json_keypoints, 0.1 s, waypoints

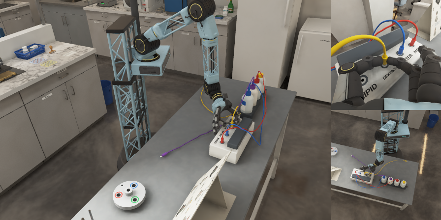R 621 -455 105, 43 -81 -39, -89 -46 -2, 7, tips 0 -19 158, 30 94 177, 0 11 161, -30 94 176. Base. Camera 534 -1726 1039, -18 82 -55, 98 18 -6
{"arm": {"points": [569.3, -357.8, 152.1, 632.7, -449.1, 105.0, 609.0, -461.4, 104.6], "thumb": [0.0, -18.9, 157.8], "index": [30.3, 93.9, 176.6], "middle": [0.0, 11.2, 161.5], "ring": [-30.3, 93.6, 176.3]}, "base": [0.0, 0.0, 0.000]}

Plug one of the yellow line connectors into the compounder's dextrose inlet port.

{"arm": {"points": [569.6, -358.2, 147.1, 629.9, -450.6, 98.8, 612.2, -459.9, 98.6], "thumb": [0.0, 5.2, 140.7], "index": [30.3, 93.6, 176.8], "middle": [0.0, -25.8, 130.4], "ring": [-30.3, 93.2, 176.4]}, "base": [0.0, 0.0, -0.001]}
